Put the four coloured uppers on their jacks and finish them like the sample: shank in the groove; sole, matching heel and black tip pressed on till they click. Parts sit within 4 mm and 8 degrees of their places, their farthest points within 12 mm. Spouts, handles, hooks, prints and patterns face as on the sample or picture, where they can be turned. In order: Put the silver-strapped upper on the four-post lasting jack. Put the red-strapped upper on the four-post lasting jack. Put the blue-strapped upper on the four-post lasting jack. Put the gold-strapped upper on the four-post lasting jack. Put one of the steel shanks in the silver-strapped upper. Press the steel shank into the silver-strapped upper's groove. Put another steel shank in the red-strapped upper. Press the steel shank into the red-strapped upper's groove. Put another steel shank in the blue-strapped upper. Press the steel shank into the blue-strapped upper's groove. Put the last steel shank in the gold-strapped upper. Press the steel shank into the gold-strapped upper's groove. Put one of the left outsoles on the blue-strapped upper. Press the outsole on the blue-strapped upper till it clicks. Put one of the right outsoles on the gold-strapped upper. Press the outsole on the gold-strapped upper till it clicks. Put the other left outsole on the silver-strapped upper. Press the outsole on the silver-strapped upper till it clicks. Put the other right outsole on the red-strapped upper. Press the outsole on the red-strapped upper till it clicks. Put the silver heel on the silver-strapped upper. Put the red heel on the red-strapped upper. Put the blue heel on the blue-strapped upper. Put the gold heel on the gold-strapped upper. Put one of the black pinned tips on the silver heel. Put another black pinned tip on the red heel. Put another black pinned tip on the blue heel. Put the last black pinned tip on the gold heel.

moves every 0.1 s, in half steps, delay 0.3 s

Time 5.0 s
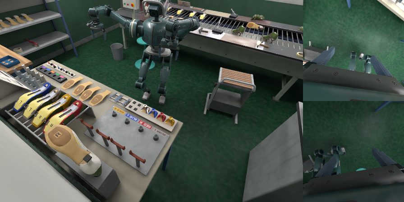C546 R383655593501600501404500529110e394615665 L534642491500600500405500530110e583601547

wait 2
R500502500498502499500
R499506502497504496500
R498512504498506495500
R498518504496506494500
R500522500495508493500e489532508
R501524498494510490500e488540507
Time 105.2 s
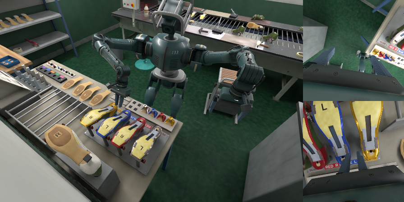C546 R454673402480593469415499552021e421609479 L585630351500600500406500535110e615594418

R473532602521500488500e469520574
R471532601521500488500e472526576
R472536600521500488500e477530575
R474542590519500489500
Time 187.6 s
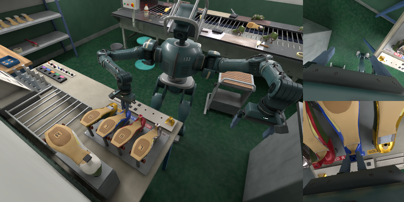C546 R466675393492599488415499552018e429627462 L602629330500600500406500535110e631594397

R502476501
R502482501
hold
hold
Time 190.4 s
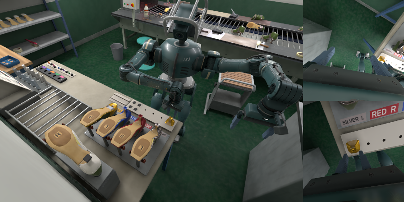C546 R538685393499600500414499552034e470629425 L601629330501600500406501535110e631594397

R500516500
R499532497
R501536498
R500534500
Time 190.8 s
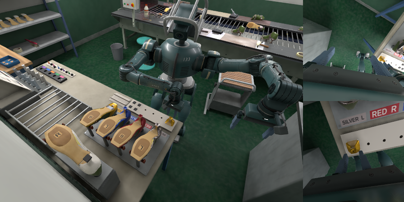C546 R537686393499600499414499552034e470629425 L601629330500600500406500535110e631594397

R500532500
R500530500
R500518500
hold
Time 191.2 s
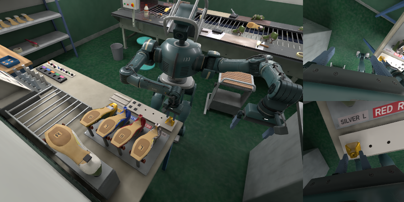C546 R537693393499600500414499552034e470633425 L601629330500600500406500535110e631594397

hold
R500500500500500500466
hold
hold
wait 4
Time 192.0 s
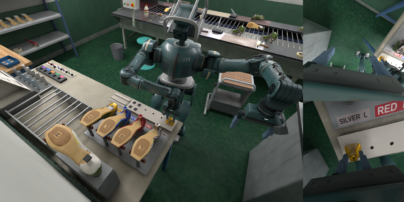C546 R537696393499600500414499552034e470635425 L601629330500600500406500535110e631594397

hold
hold
hold
R498486499
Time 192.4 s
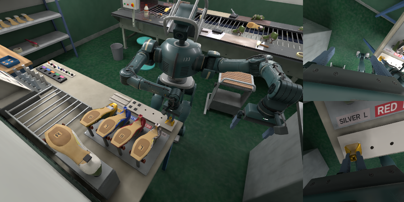C546 R537696393499600500414499552018e470635425 L601629330500600500406500535110e631594397

R495468496
R489446495e494464504
R479430497
R452432503499500502500
R424444510497500501500
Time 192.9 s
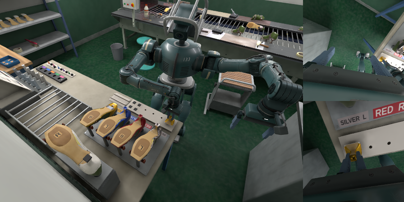C546 R537692392499600500414499552018e469633425 L601630330500600500406500535110e631594397

R406454515497500501500
R404458516496500503500
R403462517
R403462517498500504500e435482557
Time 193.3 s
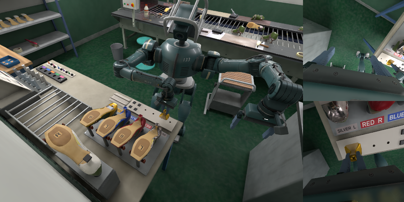C546 R524678393499600498414500552018e461626429 L601629330500600500406500535110e631594397

R401462517496500503500e438478563
R403462517496500503500
R403462517498500504500
R404462516498500504500
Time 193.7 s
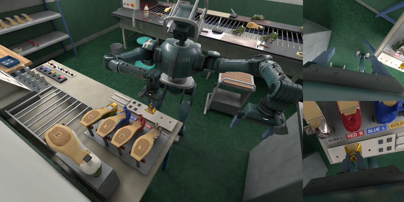C546 R503669397497600496414500552018e445622441 L601629330500600500406500535110e631594397

R404462516496500503500
R401462517
R401462517496502503500
R404462516496502503500e475492561
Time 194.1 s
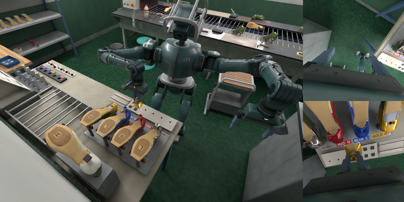C546 R482661401495600494414499552018e434620456 L601630330500600500406500535110e631594397

R403466517496500503500
R405474518496500503500
R413510514
R430546511498500504500
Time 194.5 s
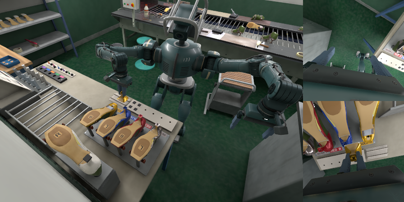C546 R460653405494599491415500552018e427620470 L601630330500600500406500535110e631594397

R459562507
R485556504
R498532499
hold
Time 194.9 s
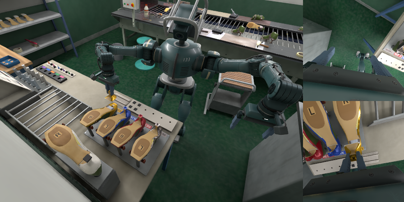C546 R443657408493599489415499552018e423623481 L601629330500600500406500535110e631594397

R502500501
hold
R500504500
R501518498
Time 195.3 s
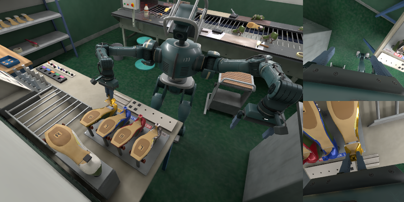C546 R443663408492599489415499552018e422626483 L601629330500600500406500535110e631594397

R501534498
R500538500
R500534500
R500528500
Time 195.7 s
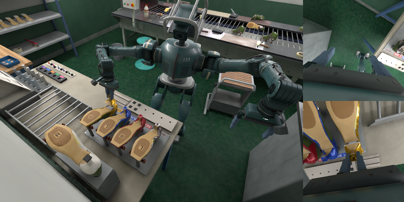C546 R443666408492599489415499552018e422627483 L601629330500600500406500535110e631594397

R500524500e499498506
R500526500e499498506
R500524500e498508504
R500520500
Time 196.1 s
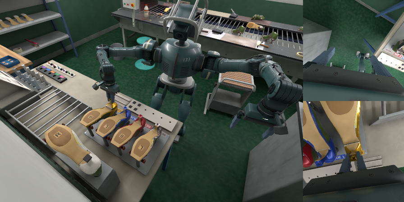C546 R443673408492599489414499552018e421629484 L601629330500600500406500535110e631594397

R500520500501500498500
hold
hold
R500526500
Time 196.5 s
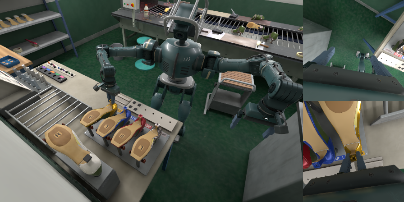C546 R443675408492599488415499552018e421629485 L601629330500600500406500535110e631594397

R499532502
R499538502
R499542502
R499544502
hold
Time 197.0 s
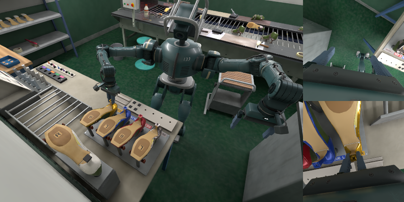C546 R443675408492599488415500552018e421630485 L602629330500600500406500535110e631594397

hold
R501532503505500498516
R501522503
R499500497
R500476500
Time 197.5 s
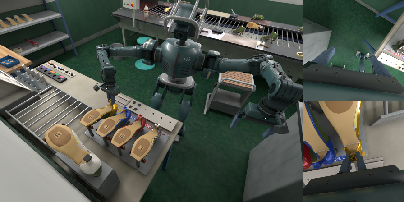C546 R443675408492599487415500552018e421630485 L602629330500600500406500535110e631594397

R500482500
hold
R500500500
hold
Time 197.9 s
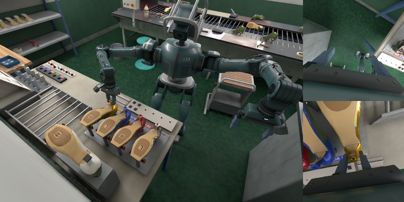C546 R443676408493599489415499552034e421630485 L601629330500600500406500535110e631594397

R500496500
R500472500
R505452503
R532464511504500497500
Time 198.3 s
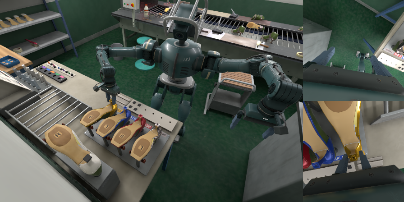C546 R443675408493599489415499552034e421630485 L601629330500600500406500535110e631594397

R561494521506500496500
R578528527509498495500e504500482
R583550527509498495500e505502480
R584558527507500495500e505512476
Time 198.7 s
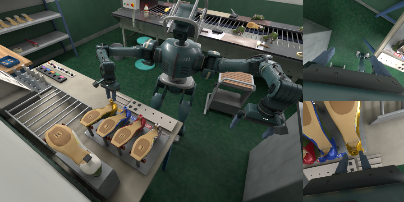C546 R446668409493599490415499552034e422628483 L601629330500600500406501535110e631594397

R583560527507500495500e505520471
R579566525507500495500e507520468
R571568523507500495500e510522465
R546564515
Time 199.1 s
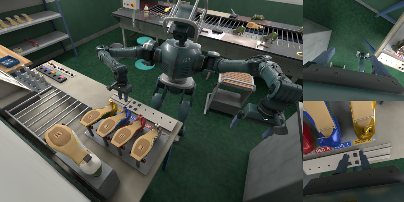C546 R463677415496600496414499552034e422629479 L601629330500600500406500535110e630594397

R519554507
R505532503501500498500
hold
hold
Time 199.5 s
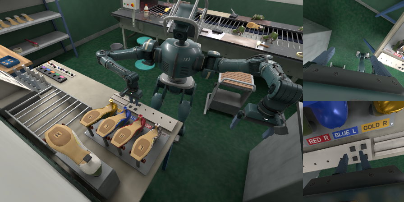C546 R478691420499600500414499552034e424634472 L601629330500600500406500535110e631594397

R498500499
R498502499
R499514497
R501528498
R501530498
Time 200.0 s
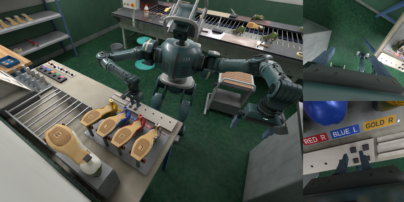C546 R478695420500600501414500551034e424635472 L601629330500600500406500535110e631594397

R500526500
R500524500
R500520500
R500512500
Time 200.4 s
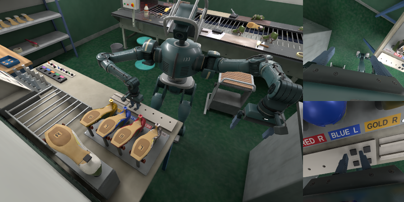C546 R478700420500600501414500551034e424638472 L601629330500600500406500535110e631594397

R500504500
hold
hold
R500500500500500500466
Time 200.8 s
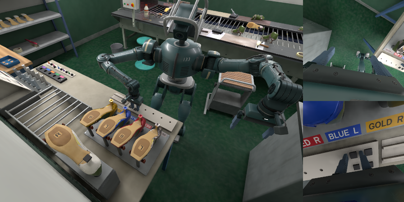C546 R478704420500600501414500551034e425639472 L601629330500600500406500535110e631594397

hold
hold
hold
hold
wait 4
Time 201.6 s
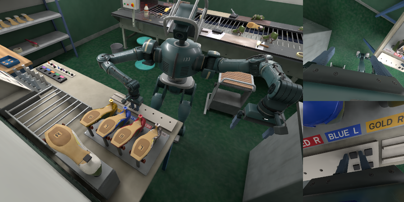C546 R478704420500600501414500551027e425639472 L601629330500600500406500535110e631594397

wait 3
R500486500
R501468498
R505444494
R511428483e506466478
